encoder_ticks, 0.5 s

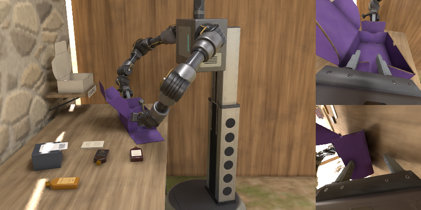R joints 65 55 -108 93 -22 32 -56, 433 -236 61, -7 82 -57, 5 -57 -82, 86. L joints 58 40 -121 97 21 20 -140, 425 65 74, 12 -96 -25, -98 -8 -19, 47. Torso joints 820. Base. Camera 655 1681 617, -20 -94 -28, -98 22 -2
2786,2672,815,3101,1794,2414,1415,86,2710,2501,675,3149,2282,2270,457,47,820,0,0,2048

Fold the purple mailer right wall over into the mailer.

2757,2643,837,3105,1820,2405,1435,81,2705,2497,675,3138,2281,2272,458,47,819,0,0,2048
